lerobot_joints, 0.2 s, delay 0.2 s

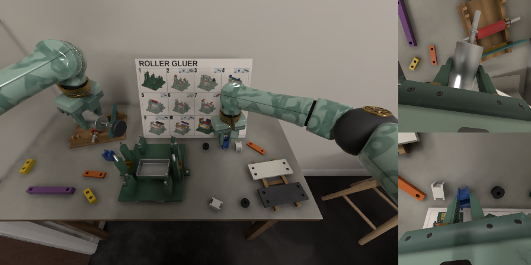R joints 84 19 -91 72 107 -96 69, 564 -100 37, 0 0 -100, -24 97 0, 22. L joints 83 50 -68 92 113 -128 -27, 551 346 161, 8 20 -98, 94 -35 0, 49. Torso joints 283. Base. Head 0 49. Camera 167 1 535, 66 0 -75, 0 -100 0
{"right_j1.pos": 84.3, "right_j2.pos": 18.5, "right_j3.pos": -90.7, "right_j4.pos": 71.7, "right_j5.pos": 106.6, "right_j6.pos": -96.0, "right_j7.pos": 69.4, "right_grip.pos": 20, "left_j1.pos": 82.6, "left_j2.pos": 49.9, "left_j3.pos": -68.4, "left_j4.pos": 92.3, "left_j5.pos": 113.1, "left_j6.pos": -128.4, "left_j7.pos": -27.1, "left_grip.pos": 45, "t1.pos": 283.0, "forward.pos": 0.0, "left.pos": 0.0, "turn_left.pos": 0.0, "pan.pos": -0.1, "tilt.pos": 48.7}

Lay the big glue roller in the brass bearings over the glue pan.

{"right_j1.pos": 84.3, "right_j2.pos": 18.6, "right_j3.pos": -90.7, "right_j4.pos": 71.9, "right_j5.pos": 106.5, "right_j6.pos": -95.9, "right_j7.pos": 69.4, "right_grip.pos": 0, "left_j1.pos": 96.6, "left_j2.pos": 43.7, "left_j3.pos": -84.7, "left_j4.pos": 102.0, "left_j5.pos": 129.8, "left_j6.pos": -134.0, "left_j7.pos": 16.1, "left_grip.pos": 36, "t1.pos": 283.2, "forward.pos": 0.0, "left.pos": 0.0, "turn_left.pos": 0.0, "pan.pos": -0.2, "tilt.pos": 48.7}
